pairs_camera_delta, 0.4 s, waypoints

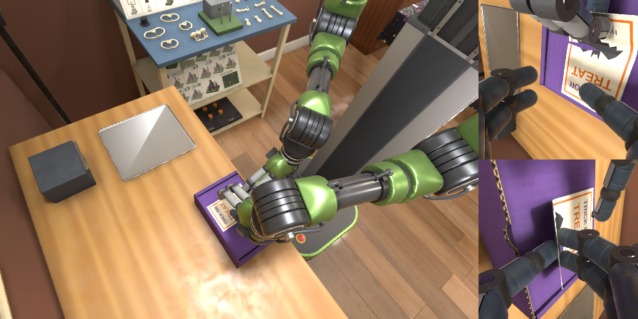R 24 92 665, -69 68 27, -44 -9 -89, 0, tips 0 -7 145, 12 6 146, -12 6 147. L -21 106 613, -48 -14 87, 35 88 33, 36, tips 0 27 146, 12 -26 146, -12 -26 146. Base. Camera 1486, 11 -50 -86

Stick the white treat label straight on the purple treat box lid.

R: position x=+0 y=+1 z=+1 rotation rx=+1.9 ry=+2.2 rz=-1.0 thumb thumb_x=+0 thumb_y=+9 thumb_z=-5 index index_x=+0 index_y=-8 index_z=-4 middle middle_x=+0 middle_y=-7 middle_z=-4 | L: position x=-6 y=+0 z=+30 rotation rx=+0.4 ry=-0.3 rz=+0.2 grip=-1 thumb thumb_x=+0 thumb_y=-1 thumb_z=+0 index index_x=+0 index_y=+0 index_z=+0 middle middle_x=+0 middle_y=+0 middle_z=+0 | base forward=+0 left=+0 turn_left=+0.0
